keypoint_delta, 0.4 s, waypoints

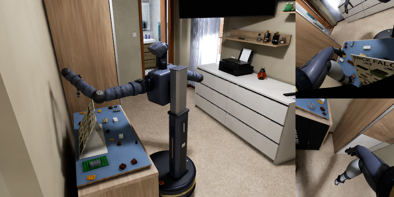R 99 746 2061, 0 100 0, -97 0 26, 96, tips 15 -12 123, 21 106 124, 4 106 125, -13 107 122, -28 104 102. L -536 580 1485, 0 100 0, -47 0 -88, 88, tips 15 5 124, 24 -98 126, 6 -98 125, -10 -40 66, -21 -39 59. Base. Camera 1681, -2 40 92, 100 5 0

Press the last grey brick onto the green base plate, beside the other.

R500500500t500500500i500500500r500500500 L500500500498500496502500504t500500500i500500500m500500500r500499499l500500500 B503500470
